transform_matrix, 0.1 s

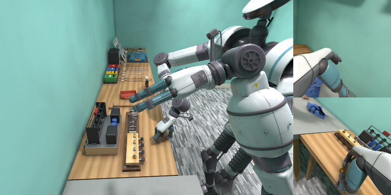R 497 -6 5, 0 1 -100, 97 24 0, 14, tips 24 34 133, 26 83 135, 9 54 93. L 660 298 507, 60 -57 -56, -71 -70 -5, 119, tips 21 14 152, 30 -130 154, 6 -130 154. Base. Camera 764 724 738, -18 -85 -49, -98 19 3
right matrix: -0.245 0.970 -0.002 0.497 0.970 0.245 0.011 -0.006 0.011 0.001 -1.000 0.005; gripper: 0.014; thumb: 0.024 0.034 0.133; index: 0.026 0.083 0.135; middle: 0.009 0.054 0.093
left matrix: 0.369 -0.708 0.602 0.660 -0.427 -0.705 -0.567 0.298 0.826 -0.047 -0.562 0.507; gripper: 0.119; thumb: 0.021 0.014 0.152; index: 0.030 -0.130 0.154; middle: 0.006 -0.130 0.154
base: 0.000 0.000 0.000

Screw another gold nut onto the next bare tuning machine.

right matrix: -0.245 0.969 -0.002 0.497 0.969 0.245 0.011 -0.006 0.011 0.001 -1.000 0.001; index: 0.025 0.083 0.135
